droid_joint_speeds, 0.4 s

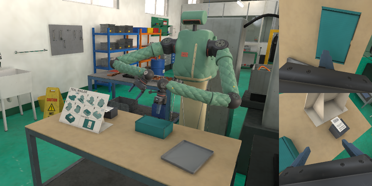R joints 55 58 -78 133 32 -109 86, 595 -315 229, 37 -47 -80, -38 -86 33, 105. L joints 49 24 -63 105 51 -97 -28, 717 -26 175, 11 -10 -99, -99 7 -12, 0. Torso joints 853. Base. Camera 2020 574 745, -83 -48 -29, -51 86 2

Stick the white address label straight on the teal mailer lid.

[0.20, 0.00, -0.19, -0.25, 0.23, -0.25, 0.77, 0.04, 0.07, -0.14, 0.00, -0.20, 0.11, -0.19, 0.09, 1.00, 0.002, 0.000, 0.000, 0.003]
